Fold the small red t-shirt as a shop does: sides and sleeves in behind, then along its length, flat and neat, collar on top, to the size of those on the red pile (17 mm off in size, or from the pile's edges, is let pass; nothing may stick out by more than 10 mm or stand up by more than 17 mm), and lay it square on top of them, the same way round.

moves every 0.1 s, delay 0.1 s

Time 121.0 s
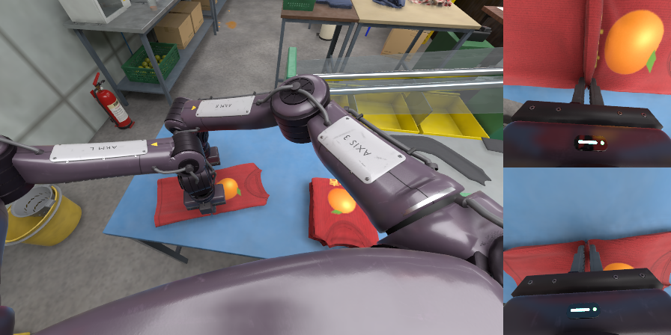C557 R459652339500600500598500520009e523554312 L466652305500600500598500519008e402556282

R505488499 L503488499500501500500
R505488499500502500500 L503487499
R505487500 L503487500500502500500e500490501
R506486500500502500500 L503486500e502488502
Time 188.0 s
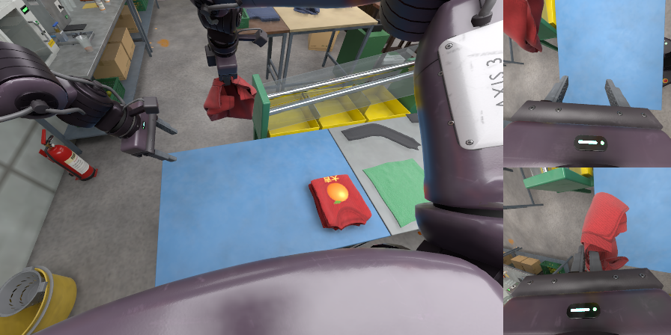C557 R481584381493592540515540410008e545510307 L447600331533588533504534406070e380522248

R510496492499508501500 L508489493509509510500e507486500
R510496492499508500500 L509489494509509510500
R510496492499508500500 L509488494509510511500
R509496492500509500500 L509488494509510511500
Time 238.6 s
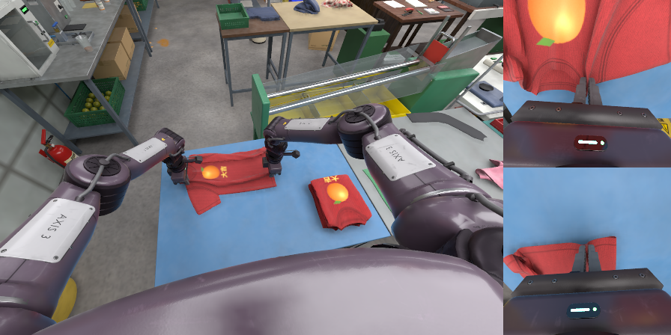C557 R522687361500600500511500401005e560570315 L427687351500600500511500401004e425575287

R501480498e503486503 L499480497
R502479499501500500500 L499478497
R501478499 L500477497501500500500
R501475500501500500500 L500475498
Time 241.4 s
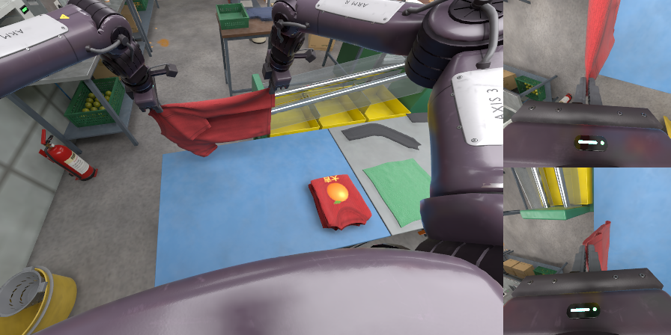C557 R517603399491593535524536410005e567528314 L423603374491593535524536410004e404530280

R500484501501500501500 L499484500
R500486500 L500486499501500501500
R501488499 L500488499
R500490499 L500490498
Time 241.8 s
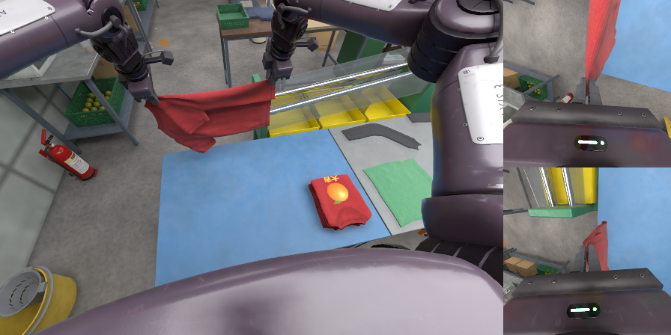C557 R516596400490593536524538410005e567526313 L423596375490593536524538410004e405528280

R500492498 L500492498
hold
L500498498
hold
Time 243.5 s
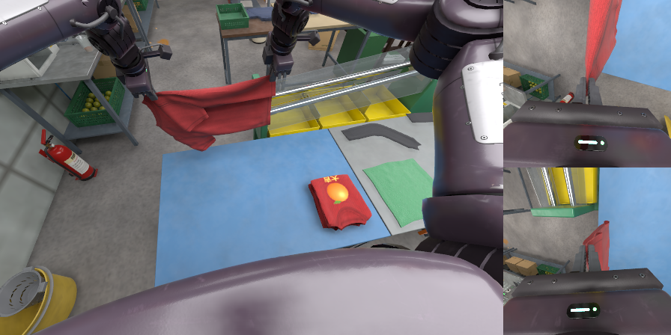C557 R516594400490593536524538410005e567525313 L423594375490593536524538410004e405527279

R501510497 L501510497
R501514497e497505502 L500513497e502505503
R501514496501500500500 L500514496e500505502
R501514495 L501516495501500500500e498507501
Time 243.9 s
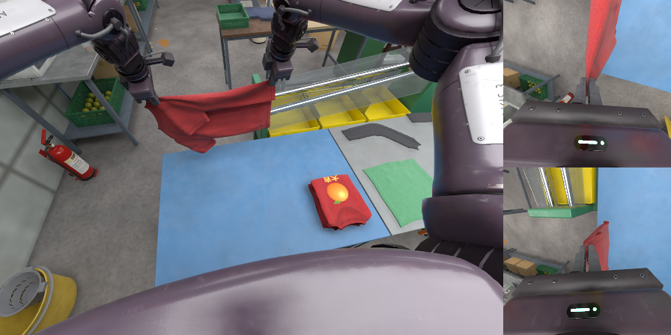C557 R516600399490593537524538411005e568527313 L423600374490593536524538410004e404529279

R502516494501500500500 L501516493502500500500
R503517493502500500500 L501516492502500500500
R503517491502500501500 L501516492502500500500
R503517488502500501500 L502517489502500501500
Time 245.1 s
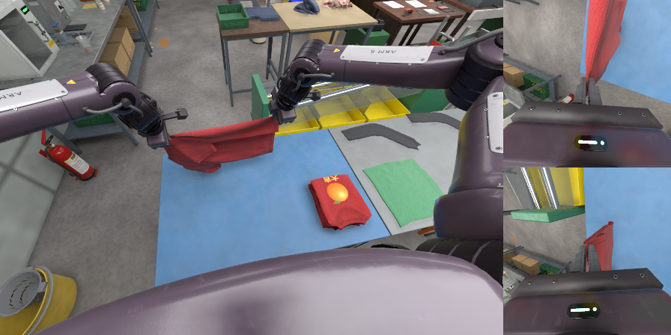C557 R522625381488588546523547415005e588537309 L428624356488588545523547415004e390539271

R506521477502500501500 L506522477502500500500e495508496
R506522476 L505522477502500501500
R506522477501499500500 L506522477
R506523477501499500500 L506523476501500500500
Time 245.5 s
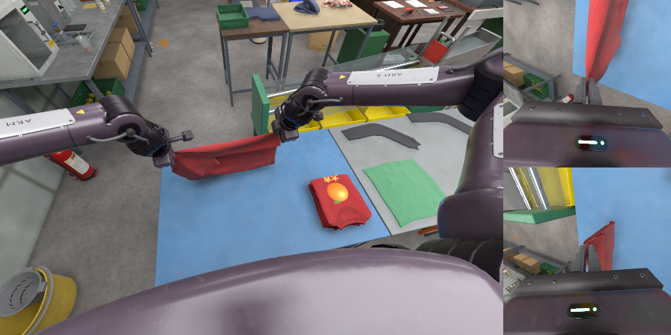C557 R524635371487587548523549416005e594541306 L431634346487587548522549416004e387543269

R506523476501500500500 L506523476
R506524476 L506524476
R506524477e504510498 L506525476
R506525477e504512497 L506525477e500511501
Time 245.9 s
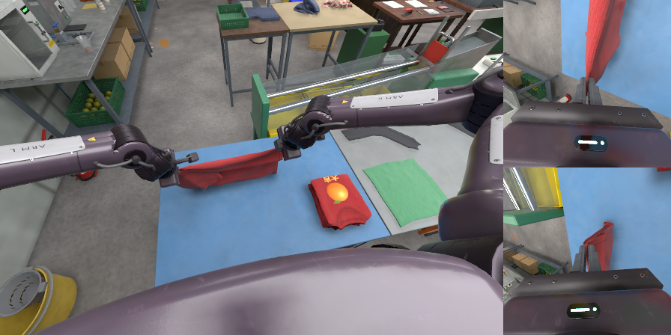C557 R527645361487587548523550416005e597546304 L433645336487587548522550416004e385549267

R506525478e507518495 L505525477e500511501
R506526478 L505525478e500512501
R506526478 L505526479e502514501
R505525479e505518495 L505526479e503513502
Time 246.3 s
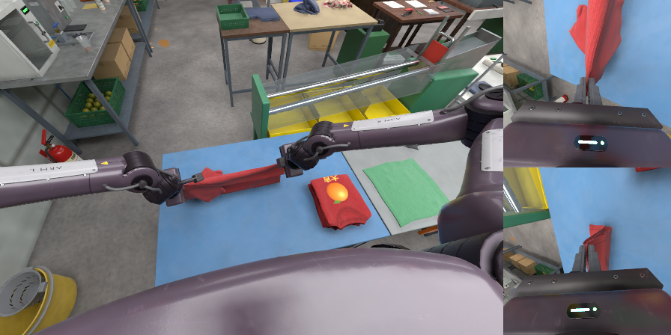C557 R530657352487587548523550416005e600553302 L436657327487587548522550416004e385554267

R505525479e505521493 L505525479
R506524479e503515495 L506524479e500517499
R505523479e503514495 L506523478e498523493
R505521479e504516493 L505521478
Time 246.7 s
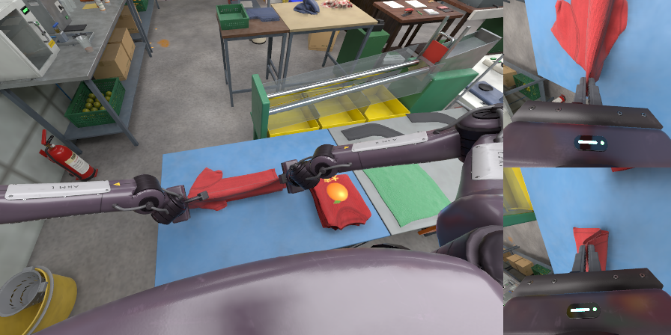C557 R532669343487587548523550416005e603561299 L438669318487587548522550416004e386562266

R505520478 L505520478
R505518478 L506519478e499517493
R505518478e505514491 L505518478e498518491
R506516478e506515489 L504516478e501513495
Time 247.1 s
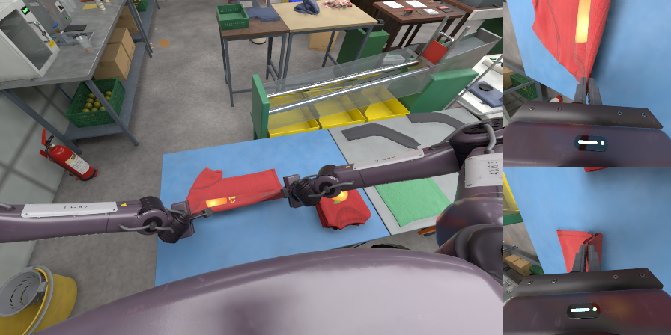C557 R534678334487587548523550416005e605567296 L440678308487587548522550416004e386569263

R506515478e505512491 L505515478e501512496
R505513480e504511492 L506514479e500514493
R505513480 L505513480e500514492
R504512481 L505511482e500513492
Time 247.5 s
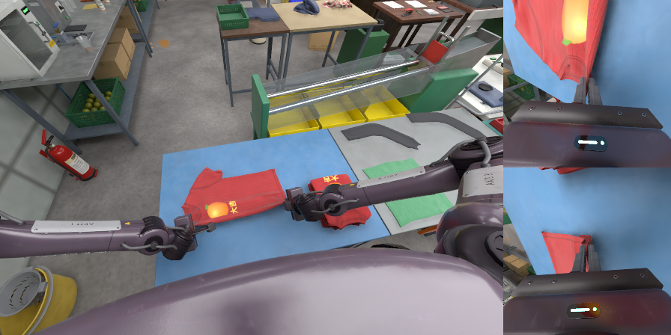C557 R537684325487587548523550416005e606571292 L443684300487587548522550416004e386575261

R504511482e502509494 L504511482e500512492
R504509483e504510490 L504509483e501510493
R505507483 L504508483e502508497
R505506484 L504506484e502507497
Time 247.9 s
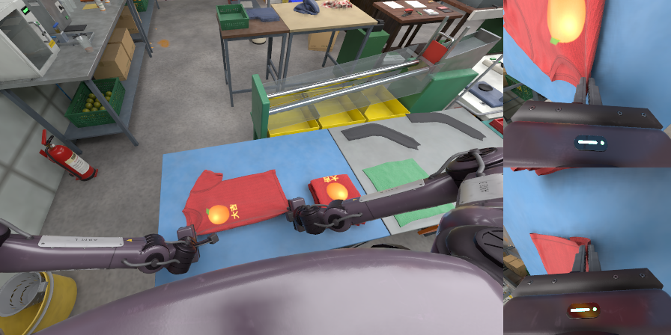C557 R539688318487587548523550416005e608575289 L445688292487587548522550416004e386580258

R504504485e502505495 L504504486e500507495
R503502487e504505493 L503502486e500506495
R503501488e504504493 L502501488e500504496
R501500492 L501500492e500502498
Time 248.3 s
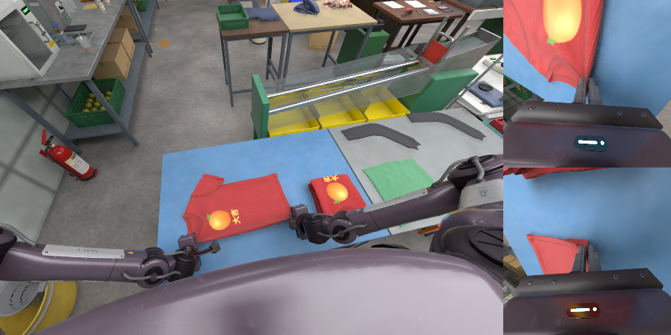C557 R540690312487587548523550416005e609577287 L446690287487587548522550416004e386582257

R500500497 Le500501499
hold
L500500500
hold
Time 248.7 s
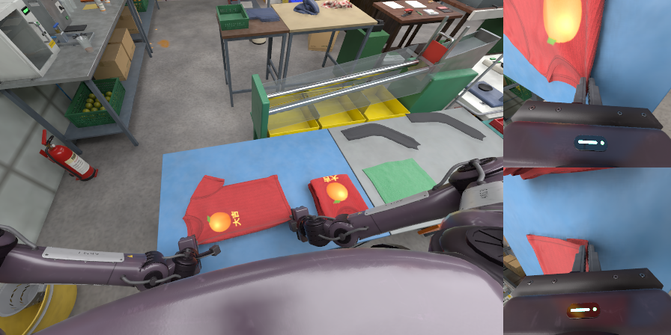C557 R540690312487587548523550416005e609577286 L446690286487587548522550416004e386582256

hold
hold
R499499500 L501500500
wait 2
R500500499
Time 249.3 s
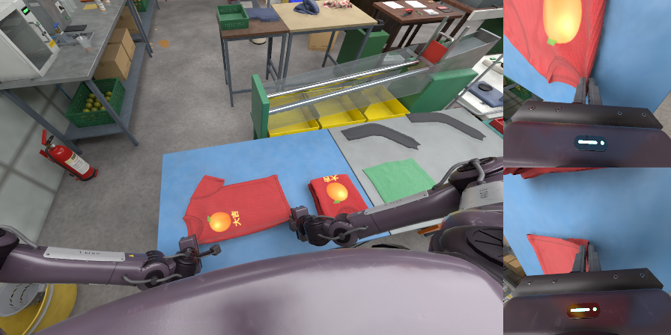C557 R540690312487587548523550416005e609577286 L447690287487587548522550416004e386582257

hold
R500499498500500500513 L500499498501500500514
hold
R500499497 L500499498500500500500
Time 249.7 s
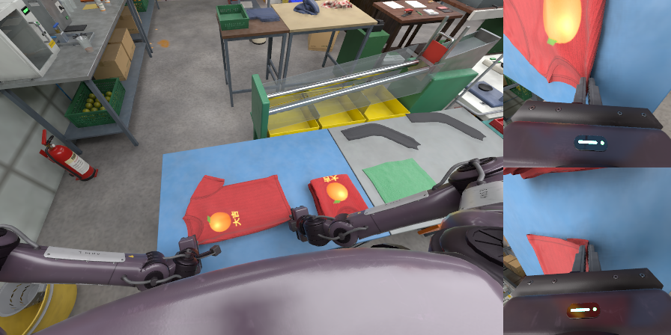C557 R540690312487587548523550416005e609577286 L447690286487586549522550416004e387582257

R501498497 L500498497
R501498497 L500498497
R500498497 L500498497
R501498496 L501498496
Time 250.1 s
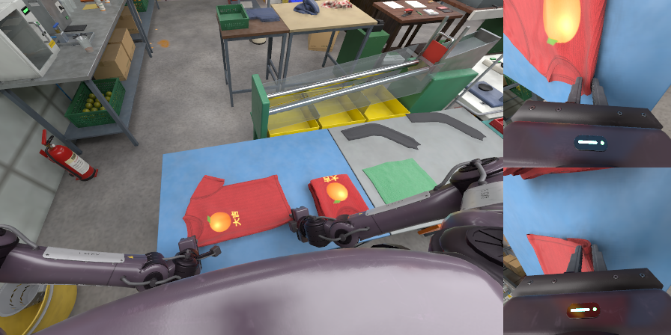C557 R540689311487587548523550416018e609577286 L447689285487587548522550416018e386582257

R502497494 L501497493
R502496491499500500500 L502496490499500499500
R502495488496500499500 L503495489496500499500
R503493487494500498500 L503494488493500498500
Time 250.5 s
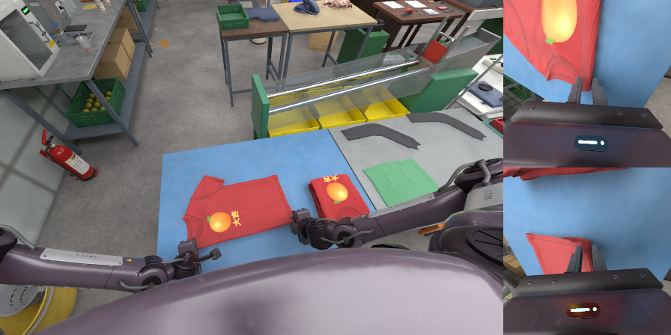C557 R541688307488588546523547415018e611575285 L448688282488588546523547415018e385582255

R503491488492500498500 L503492487492500498500
R502488489491500498500 L503488489492500498500
R502485491491500498500 L502485491491500497500
R501483494490500497532 L501484494490500497532
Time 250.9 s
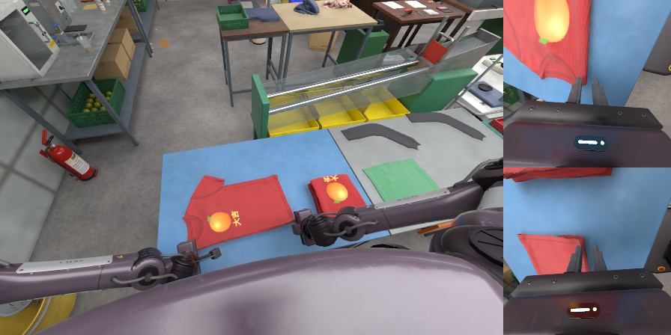C557 R542683303490594534524535410018e614570283 L449683278491594534524535410018e380584243

R501483497490500497500 L500484497490500498500
R500483502491500497500 L498483502491500498500
R498482509492500497500 L496482508492500498500
R496482516493500498500 L495483515493500499500
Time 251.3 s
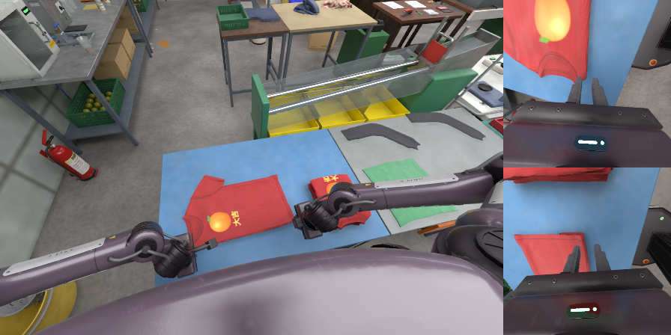C557 R542675305494598521525522406041e613568286 L449675279495598521526522406029e381586242

R494484521493500498500 L493484521493500499500
R493486525492500498500 L493486525493500499500
R493490526493500497500e481498523 L493490526493500498500e505491522
R493495526495500498500e480498522 L493494526494501498500e504487522
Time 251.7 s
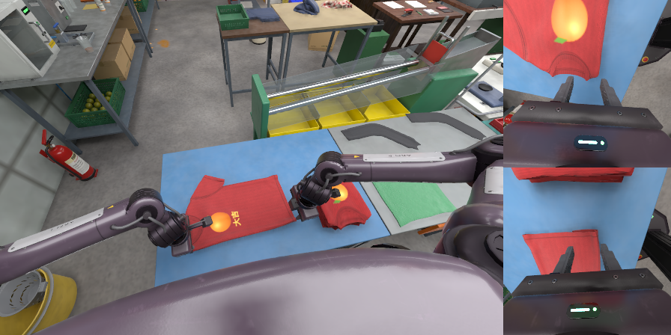C557 R539669315497599510526511404050e607567293 L446669290497599510526511404050e383584250

R492498525496500499500e482501518 L493498525496501499500e505489520
R492499524497500499500 L494499525498500500500e506492518
R492499524 L494500524498500500500e506491517
R491500524499500500500 L494500524e507491517
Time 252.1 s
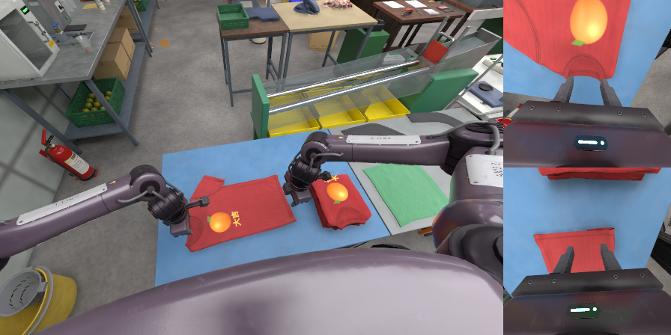C557 R536669326498600506526506404050e600567300 L443669301499600505526505404050e386579257

R491501524498500499500 L493501525498500500500
R491501524498500499500 L494501525498500499500
R491501523 L494501524499500499500
R492502521499500500500 L494502521499500500500
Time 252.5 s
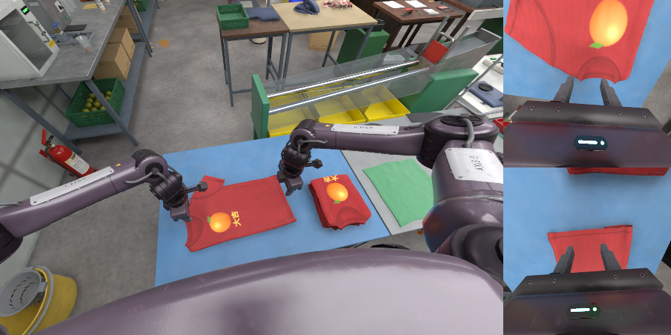C557 R532670337499600503526503403050e592568305 L440670312499600502526502403050e389578263

R492502520499500500500 L496502520499500500500
R493502519499500499500 L496502519499500499500
R494502517499500499500 L496503517
R495502511 L497503512499500500500
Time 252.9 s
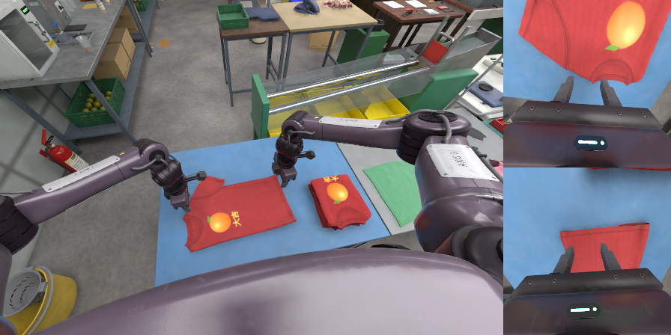C557 R529671346500600500526500403050e584570309 L438671321500600500526500403050e393578267

R498500504
L500499499
hold
R500499499
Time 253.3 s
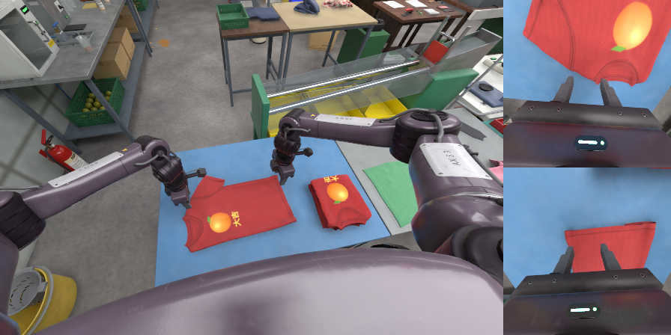C557 R528671347500600500526500403050e584570309 L438671322500600500526500403050e394578268

hold
hold
hold
L500499499
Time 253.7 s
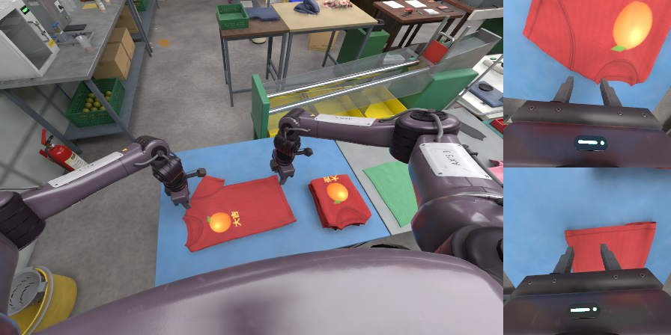C557 R528672348500600500526500403050e583570309 L438672322500600500526500403050e394578268

hold
Re498501502 L500498499e501501502
Re499503502 Le500503502
R500498499e499505502 Le499505502
Re500507501 Le499506502
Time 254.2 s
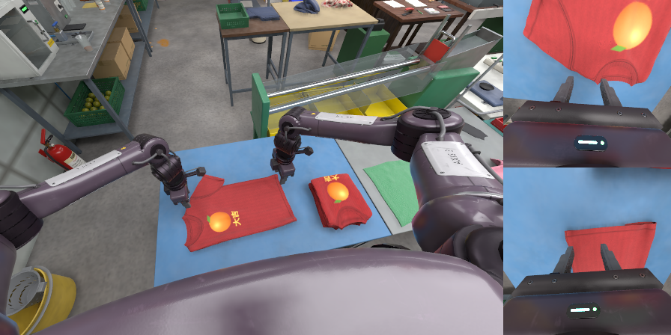C557 R528669348500600500526500403050e584568310 L438669323500600500526500403050e393577269

Re500508501 Le499508502
Re501509501 Le499509502
Re501510501 Le499510502
Re501511501 Le498511502
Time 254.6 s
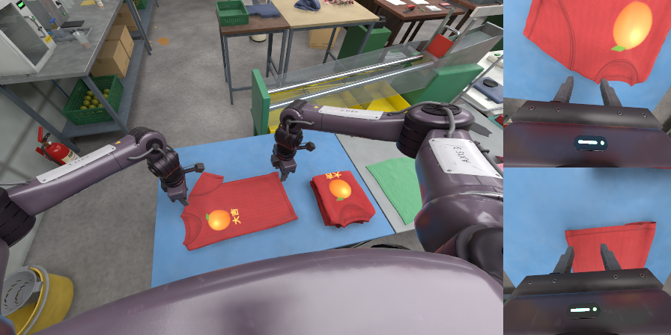C557 R528662348500600500526500403050e586566310 L438662323500600500526500403050e392574269

Re501512502 Le498512502
Re501513501 Le499513502
Re500512501 Le499511502
Re500511501 Le499505504
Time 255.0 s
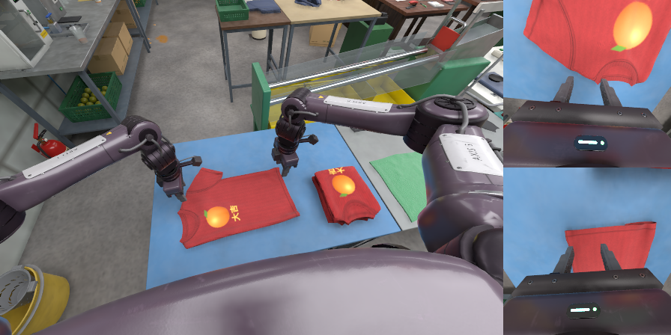C557 R528653348500600501526501403050e587562310 L438653323500600500526500403050e391570269

Re500511502 Le498500505
Re500512502 Le498499505
Re500514501 Le499501504
R500499499e499512501 Le499500504
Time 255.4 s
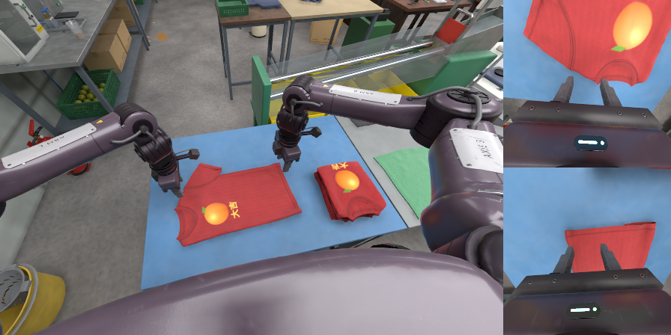C557 R528645348500600501526501403050e589558309 L438645323500600500526500403050e389562270

Re499512502 Le500501503
Re499511502 Le500503503
Re498507502 Le500503502
Re498503502 L500500499e501503502
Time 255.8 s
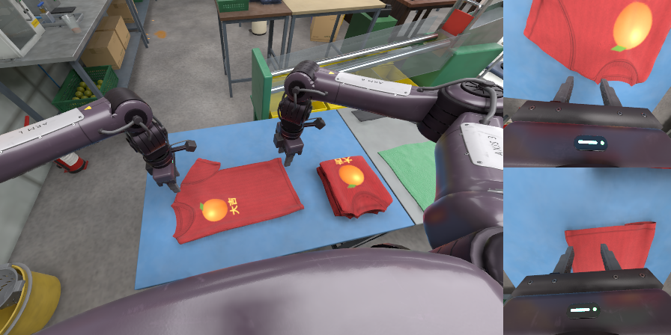C557 R528636348500600501526501403050e589553310 L438636323500600500526500403050e389553271

R500500498
Re497501502 Le501501502
hold
R500500499
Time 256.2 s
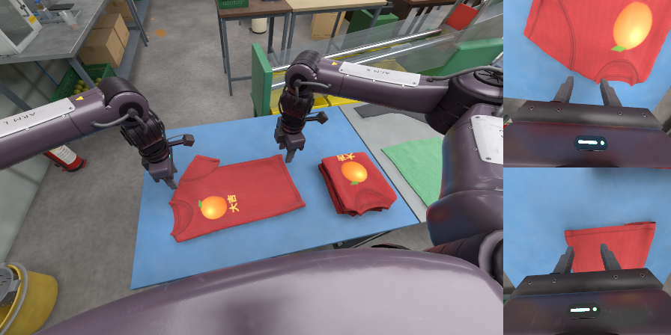C557 R528632348500600500526500403050e589550310 L438632323500600500526500403050e389550271

hold
hold
hold
hold
R500502499 L500503498
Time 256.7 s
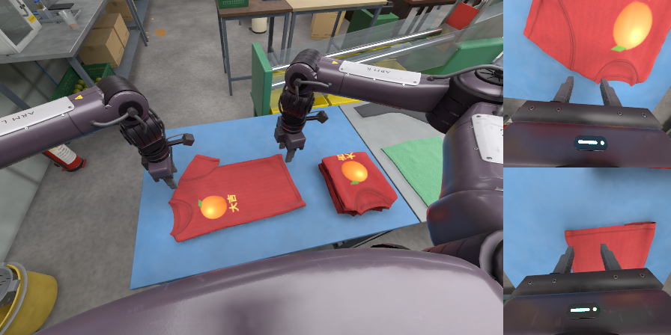C557 R528632348500600500526500403050e589550310 L438632323500600500526500403050e389550271

R500506499e497499502 L500506498e502498502
R501512499e496496502 L499511499e502496503
R501515499e495495502 L500516499501499500500e503495503
R501518499e494497503 L500520498e503497503
